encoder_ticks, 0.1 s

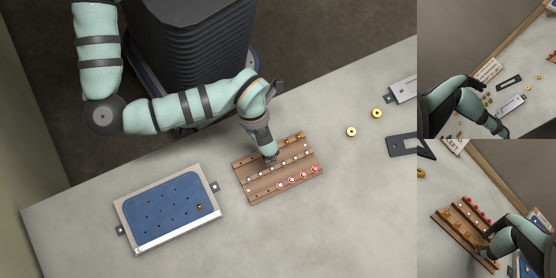R joints 65 44 -61 108 67 -106 115, 535 -117 45, 0 0 -100, 99 -16 0, 10, tips 13 24 105, 13 55 105, 6 37 62. L joints 77 82 -37 118 112 -107 88, 494 265 295, 0 0 -100, -100 0 0, 81, tips 13 10 103, 18 -89 104, 3 -90 105. Torso joints 220. Base. Camera 702 -375 1265, -21 13 -97, 54 84 0
2790,2554,1359,3279,2812,837,3359,10,13,24,105,13,55,105,6,37,62,2926,2980,1624,3390,3318,830,3050,81,13,10,103,18,-89,104,3,-90,105,220,0,0,2048

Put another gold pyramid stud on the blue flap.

2785,2552,1357,3274,2802,846,3355,10,13,23,105,12,55,105,6,37,61,2926,2979,1624,3390,3318,829,3050,81,13,10,103,18,-89,104,3,-90,105,220,0,0,2048
